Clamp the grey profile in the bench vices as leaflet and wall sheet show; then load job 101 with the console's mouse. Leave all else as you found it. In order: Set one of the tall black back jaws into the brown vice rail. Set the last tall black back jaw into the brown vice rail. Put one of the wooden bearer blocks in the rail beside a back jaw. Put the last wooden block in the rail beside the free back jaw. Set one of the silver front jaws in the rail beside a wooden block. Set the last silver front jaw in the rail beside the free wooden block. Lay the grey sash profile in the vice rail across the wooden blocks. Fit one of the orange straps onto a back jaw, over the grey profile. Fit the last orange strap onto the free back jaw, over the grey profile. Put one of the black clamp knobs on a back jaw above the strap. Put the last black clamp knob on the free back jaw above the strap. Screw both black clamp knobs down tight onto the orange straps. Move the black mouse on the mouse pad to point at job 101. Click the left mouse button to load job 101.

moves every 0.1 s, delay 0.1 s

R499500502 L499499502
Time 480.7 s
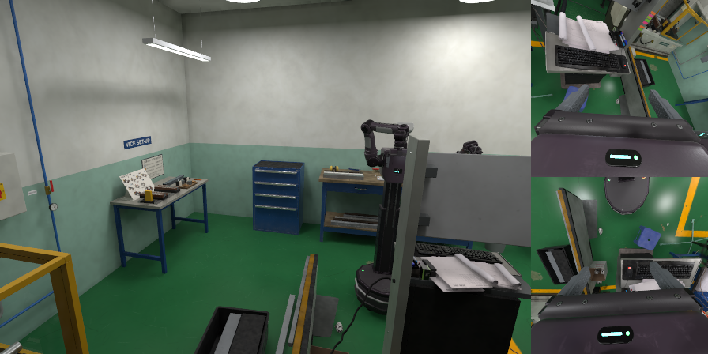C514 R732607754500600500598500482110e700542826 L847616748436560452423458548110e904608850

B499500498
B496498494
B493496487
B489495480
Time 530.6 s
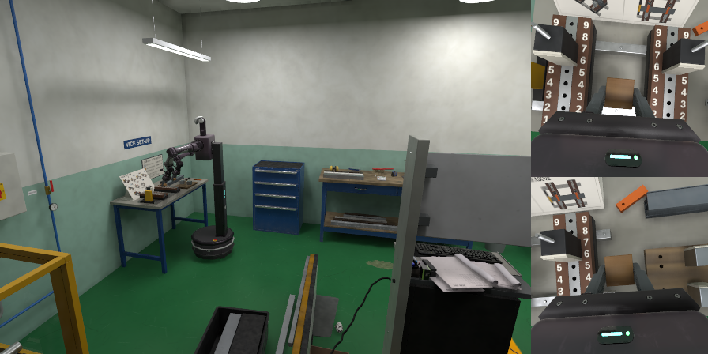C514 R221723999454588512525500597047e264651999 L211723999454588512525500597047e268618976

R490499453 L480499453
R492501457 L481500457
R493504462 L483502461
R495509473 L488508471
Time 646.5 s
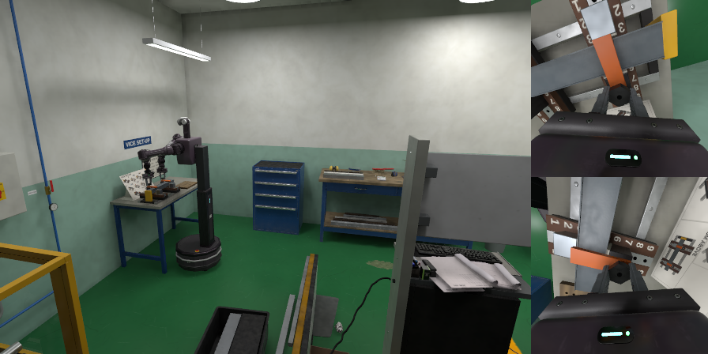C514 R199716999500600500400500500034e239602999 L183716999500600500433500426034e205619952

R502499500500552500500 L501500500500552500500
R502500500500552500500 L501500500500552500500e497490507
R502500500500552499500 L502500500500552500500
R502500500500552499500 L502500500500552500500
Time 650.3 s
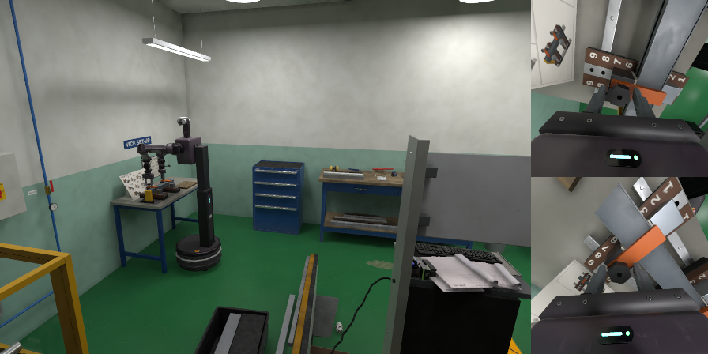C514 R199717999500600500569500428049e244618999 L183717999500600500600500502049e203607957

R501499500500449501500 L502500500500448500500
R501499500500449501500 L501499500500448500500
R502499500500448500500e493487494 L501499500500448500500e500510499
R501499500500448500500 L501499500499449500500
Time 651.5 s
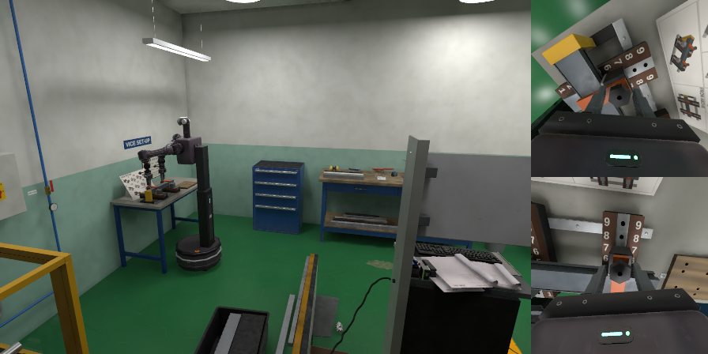C514 R200717999500600500486500599049e239602999 L183717999500600501417499556049e206623951

R502499501500448500500e499500499 L502499500500448500500e498499504
R502499500500449500500e499502499 L501499501500448500500
R501499500500449501500e499501499 L501499500500448499500e499501503
R501500500500448501500e499502499 L501500499500448499500e499499502
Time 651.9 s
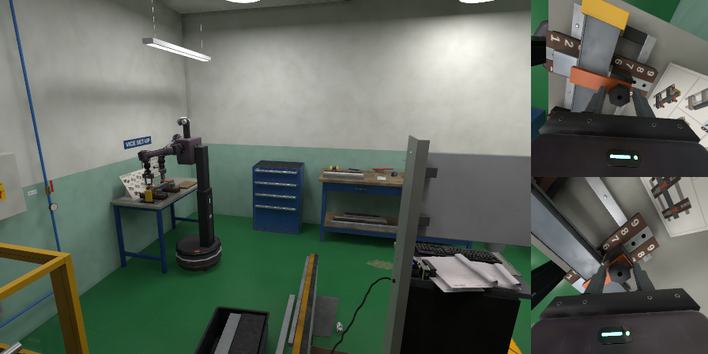C514 R200717999500600500426500567049e239602999 L183717999500600500401500490049e206623951

R501500500500448500500e499502499 L501499500500448500500
R501499500500448500500e499501498 L501499500500448500500e499500503
R501499500500452500500 L501499500500452500500
R502499500500471500500 L502499500500471500500
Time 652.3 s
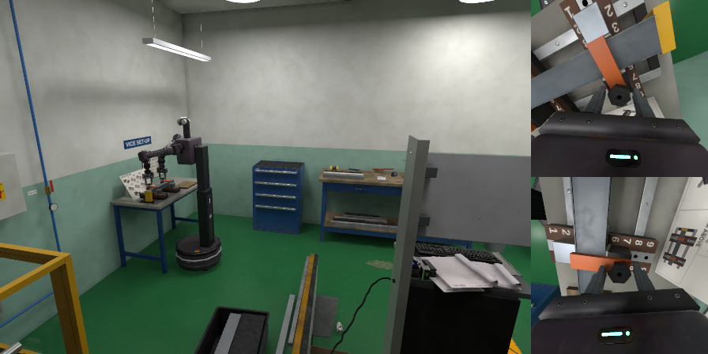C514 R199717999500600500400500492049e239602999 L183717999500600500439500421049e205623951

R501499500500490500500 L502500499500490500500
hold
R501500500500500500460 L501499501500500500460
R501499500500500500460 L501499501500501500460
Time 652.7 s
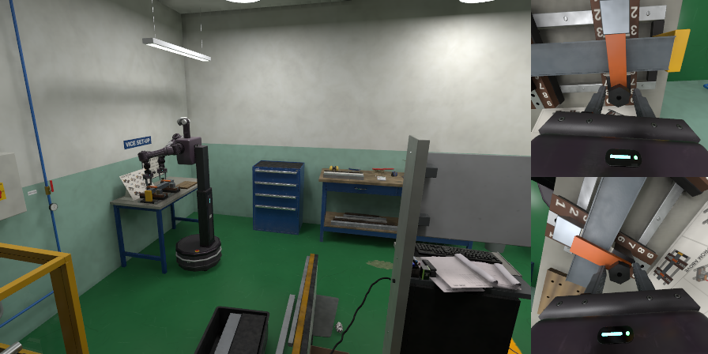C514 R200717999500600500406500466049e239600999 L183717999500600500462500407049e206624951

R501499500500500500460 L501499500500501500460
hold
hold
R502500500500500501465
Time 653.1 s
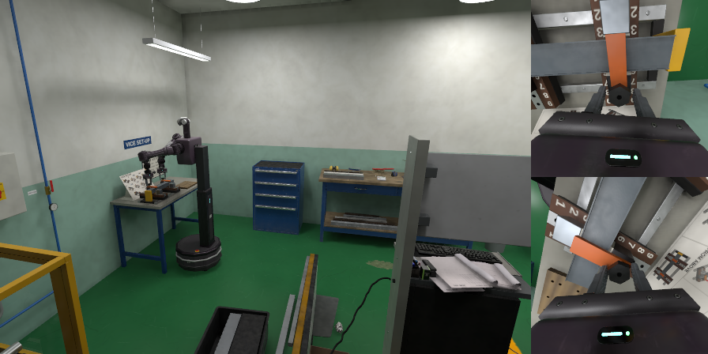C514 R199717999500600500406500466035e239600999 L183717999500600500461501408049e206624951

hold
L501499500500500500460
L501499500500500500465
hold
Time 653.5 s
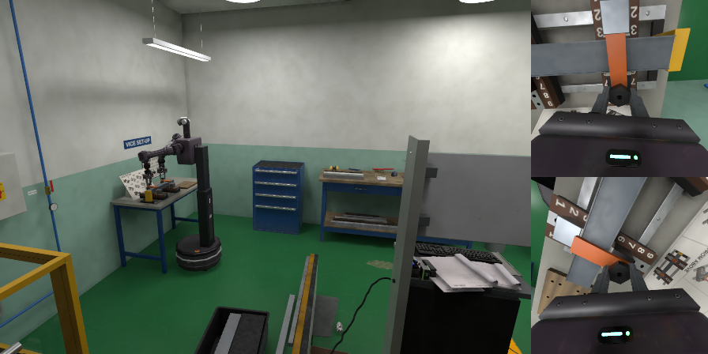C514 R200717999500600500406500466034e239600999 L183717999500600501461501408034e206624951

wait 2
R501500500500523500500 L501500500500522501500e498494503
R501500500500545500500 L501500500500544501500
R501500501500552500500 L501500500500551500500
R501500500500552500500 L501500500500552501500e497490505
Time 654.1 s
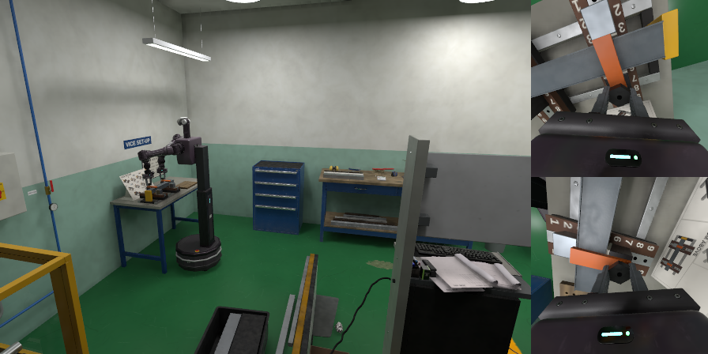C514 R199717999500600500400500500034e239603999 L183717999500600500433500426034e205621951

R502500500500552500500 L501500500500552501500
R502500500500552500500 L501500500500552500500
R502500500500552500500 L501500500500552500500
R502500500500551500500 L501500500500552501500e497490507
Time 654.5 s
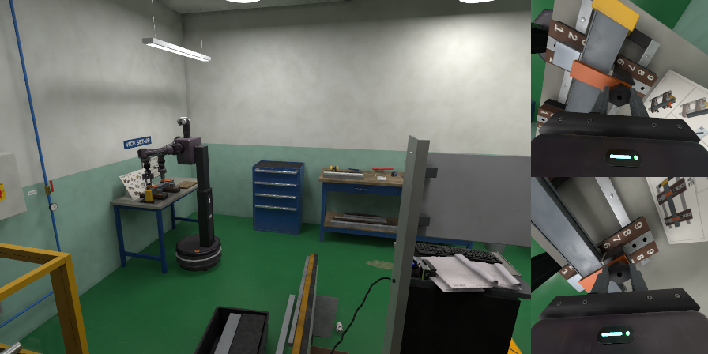C514 R199717999500600500431500572034e241610999 L183717999500600500400500497034e204617953

R502500500500551500500 L501500500500552501500
R502500500499552500500 L501500500500552501500
R502500500499552500500 L501500500500552501500e498488507
R502500500500552500500 L501500500500552501500
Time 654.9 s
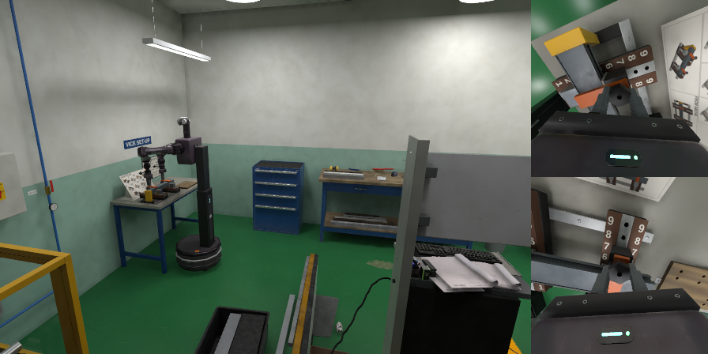C514 R199717999500600500504500600034e243616999 L183717999500600500429500570034e203613955

R502500500500552500500e501509500 L501500500500552501500
R501500500499552500500 L501500500500552500500
R501500500499552500500 L501500500500551500500e498487510
R501500499499552500500 L501500500501552501500
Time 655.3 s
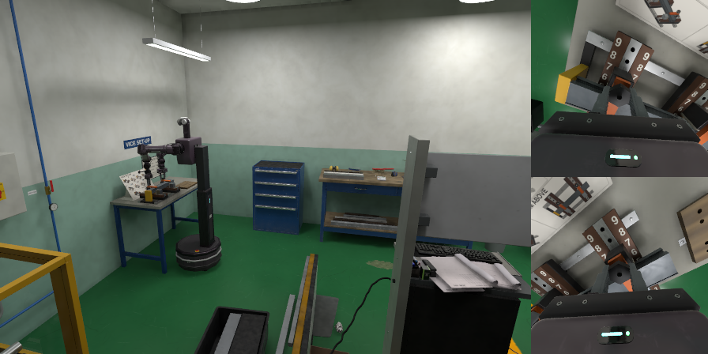C514 R199717999500600500581500559034e245622999 L183717999500600500511500599034e202605959

R501500499499552500500e499502498 L501500500501552500500e500494504
R501500499499552500500 L501500500500552500500
R501500499500552500500e499499499 L501500500500552500500e499502502
R501500499500552500500 L501500500500552500500
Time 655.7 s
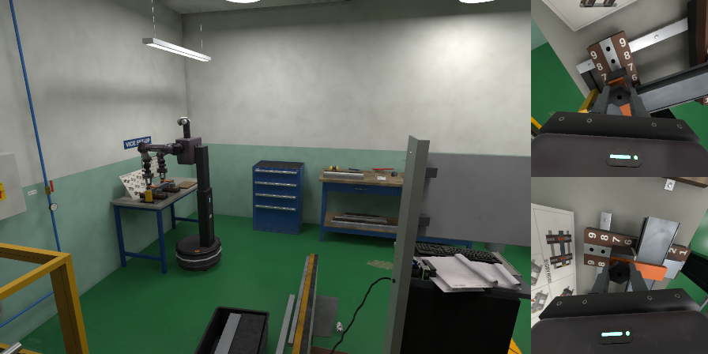C514 R200717999500600500600500492034e245623999 L183717999500600500573500569034e202603960

R501500499499551500500e499500499 L501500500500552500500e499502502
R501500500499552501500e499498500 L501500500500552500500e499503500
R501500500500552500500e500501500 L501500500500552500500e499503501
R501500500500552500500e499499499 L501500500500552500500
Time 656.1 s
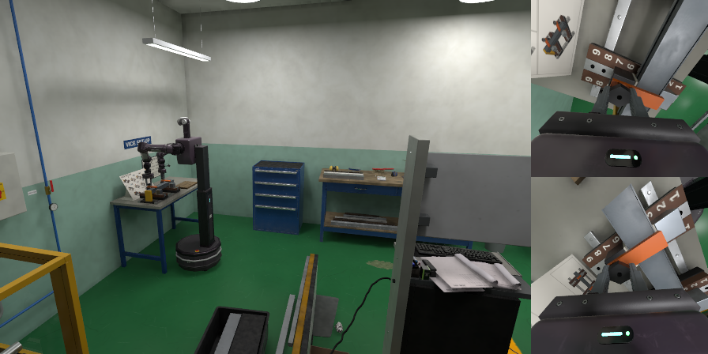C514 R200717999500600500564500423034e245622999 L183717999500600500600500495034e202603960

R501500500500552501500 L501500500500552500500e500500500
R501500500500548501515 L501500500500548500515
R501500500500530500500 L501500500500530500500
hold
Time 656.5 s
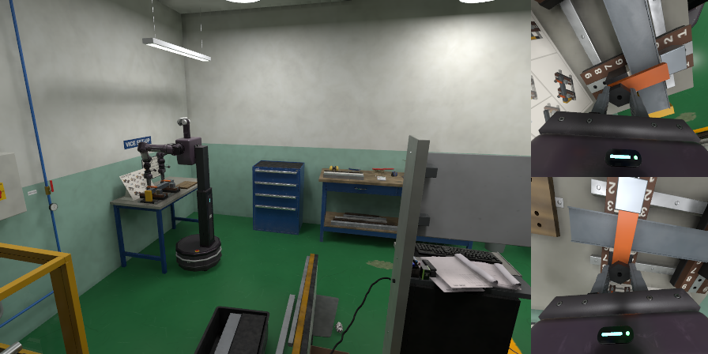C514 R200717999500600500491500400034e245624999 L183717999500600500568500426034e202603960

R501500500500501501500
L501499499
hold
hold
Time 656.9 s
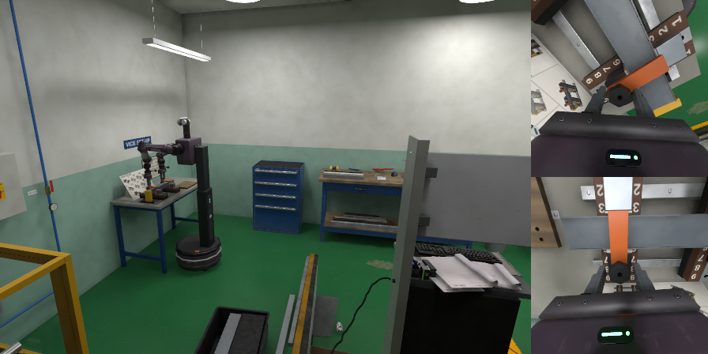C514 R199717999500600500482500402049e245625999 L183717999500600500561500421049e202602961

hold
R501499500500478500500e497491498 L501499500500478500500
R501499500500456500500 L501499500500456500500
R501499500500449500500 L501500500500448500500
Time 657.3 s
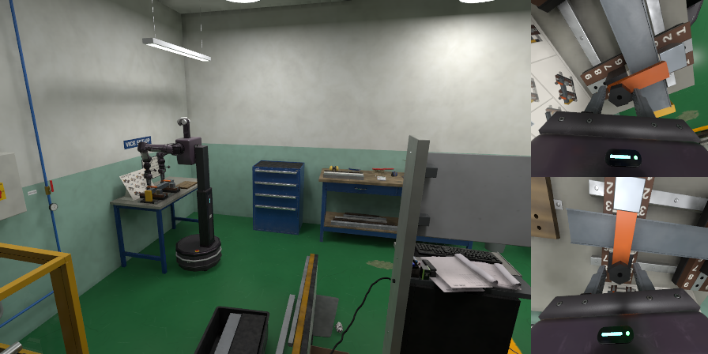C514 R200717999500600500506500400049e245623999 L183717999500600500578500437049e202603960

R502500499500448500500 L501500499500448500500
R501499499500448501500e495488496 L502499500500449500500
R501499500500448501500 L502499500500448500500
R501498500500448500500 L501500500500448500500
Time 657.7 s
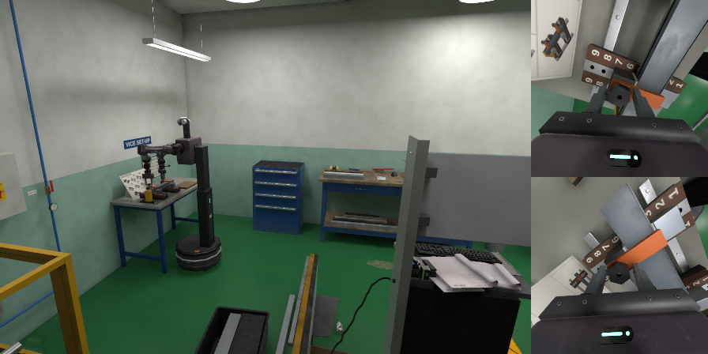C514 R199717999500600500576500435049e244619999 L183717999500600500599500512049e203609956

R501499500500448500500 L501500500500448501500
R501500500500448500500e495487494 L501499499500448500500
R501499500500448501500 L501499500500448500500
R501499500500449501500 L501499500500449500500
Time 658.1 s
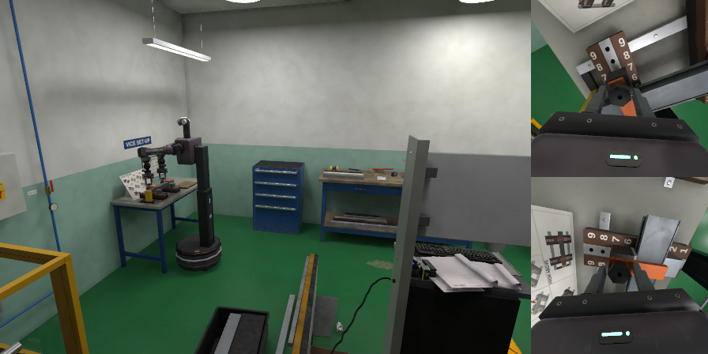C514 R199717999500600500599500510049e242613999 L183717999500600500559499580049e204615954

R502499501501448500500e495487492 L502499500500448500500e501508500
R502499500500448500500 L502500500500448500500
R501499500500448501500 L501500500500448500500
R501500500500448501500e495486491 L501500500500448500500
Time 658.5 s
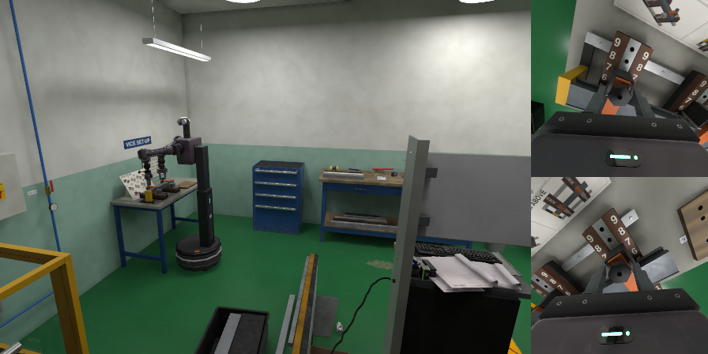C514 R200717999500600500562500579049e240607999 L183717999500600501483499599049e205619952

R501499500500449500500 L501499500500449500500
R501499500500449500500e497494494 L501499500500449500500
R502499500500448501500e499500497 L501499500500448500500e499501503
R502500500500448500500e499501499 L501499500500448500500
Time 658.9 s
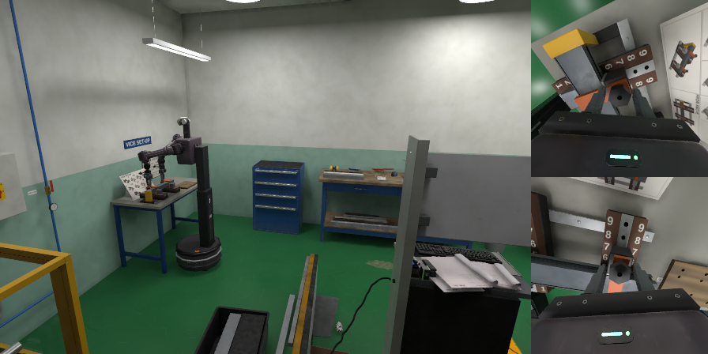C514 R199717999500600500486500599049e239602999 L183717999500600501417500556049e206624951

R501499501500448500500e499502499 L501499501500448500500e499501503
R501500500500448500500e499501498 L502500500500448499500e498497505
R501499500500449501500e499503499 L501499500500448500500
R501499500500449501500e499501499 L501499500500448500500e499502503
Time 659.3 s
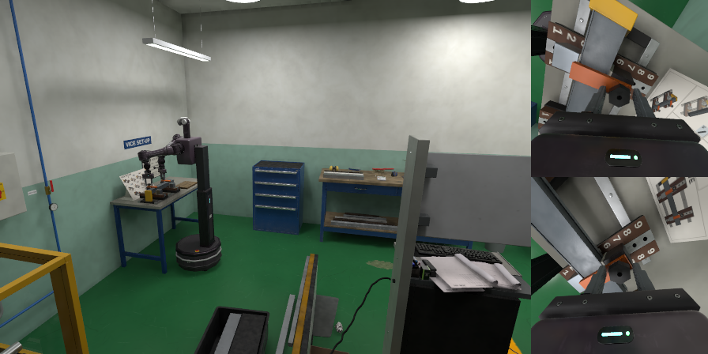C514 R199717999500600500419500559049e239602999 L183717999500600501402500479049e205622951

R502500500500448500500e499501498 L502500500500448500500e499501503
R501499500500448500500e499502499 L501499500500449500500e499501503
R501499500500452500500e499501498 L501499500500452500500e499498503
R501500501500470500500 L501499500500470500500
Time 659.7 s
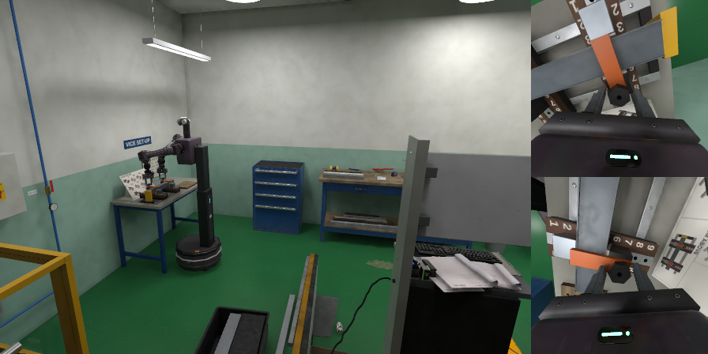C514 R199717999500600500401500484049e239602999 L183717999500600500446500416049e205623951

R501499500
hold
R501499500500500500460 L502499500500500500460
R501499500500500500460 L502499500500500500460
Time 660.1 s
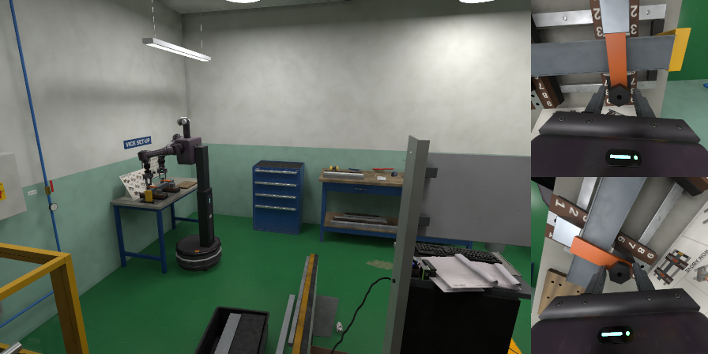C514 R200717999500600500406500466049e239602999 L183717999500600500462500408049e205622951

R501499500500500501460 L501500500500500500460
L501500500500500500460
R502500501500500500460 L501500500500500500490
R501500500500500500490 L501500500500500500490
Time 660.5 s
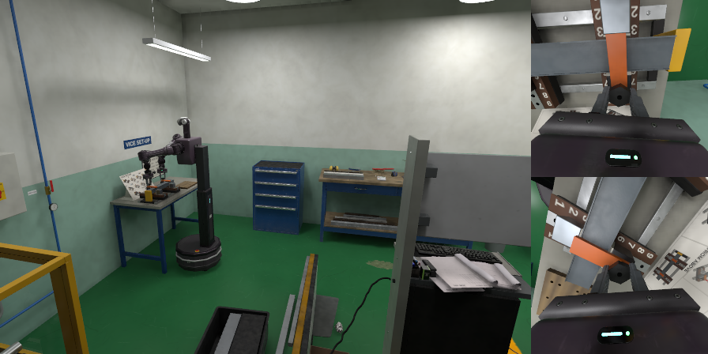C514 R199717999500600500406499466034e239601999 L183717999500600500462500408034e205622951

R501500500500500500490 L501500500500500500490
R501500500500500500490
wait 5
R501500500500523500500 L501500500500523500500
R501500500500546499500 L501500500500546500500e497491505
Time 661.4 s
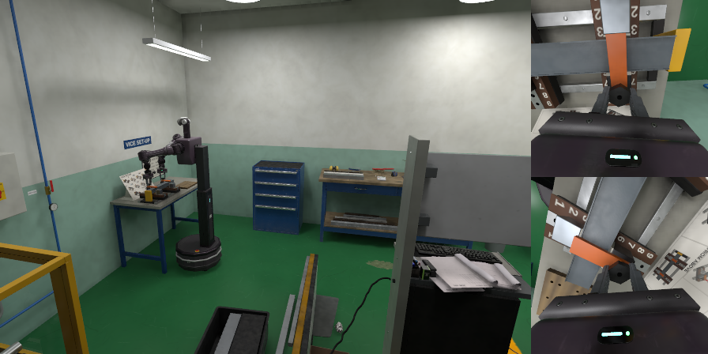C514 R199717999499600500404499471034e239601999 L183717999500600500457500410034e205622952

R502500501500553499500 L501500500500553500500
R502500501500554500500 L501500500500554500500
R502500500500554500500 L501500500500554500500e497489506
R502500500499553499500 L501500499500553500500
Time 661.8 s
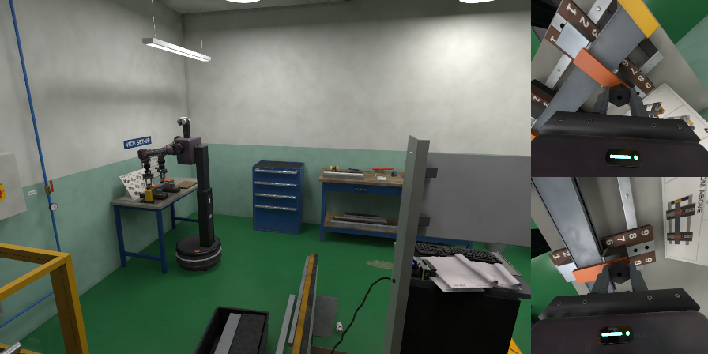C514 R199717999499600500414499550034e241608999 L183717999500600500405500470034e204619953

R502500500499553499500 L501500499500553501500
R502500500499553500500 L501500500500553501500e497490507
R502500500499553500500e502512502 L501500500500553501500
R502500500499553499500 L501500500500554501500
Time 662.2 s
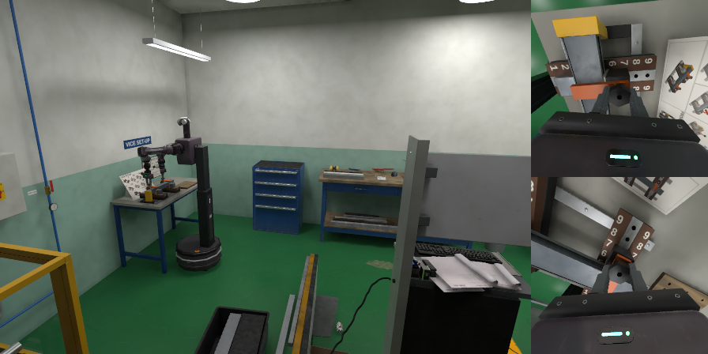C514 R199717999499600500478500598034e243614999 L183717999500600500413500549034e203613954

R502500499499554499500 L501500500500554500500
R502500499500553500500 L501500500500553501500
R501500499500553500500 L501500500500553501500e498488510
R501500500499553500500 L501500500500553500500
